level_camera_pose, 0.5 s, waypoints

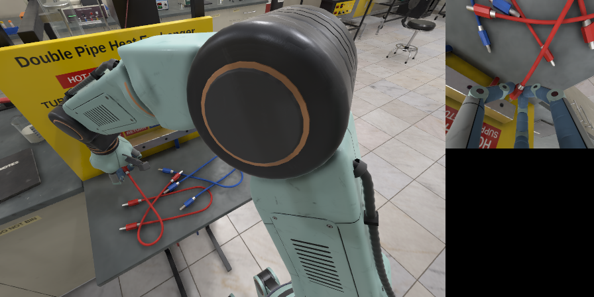R -283 454 344, -15 96 24, -77 4 -63, 9, tips 0 -17 145, 6 8 141, -3 8 140. Base. Head -31 46. Camera 1462, 0 72 69, 100 0 0
R429613336485596524423504437009t500500500i500500500m500500500 B500500500 E500500

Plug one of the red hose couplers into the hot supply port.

R426613340486596522412498452023t500530481i474480476m523480477
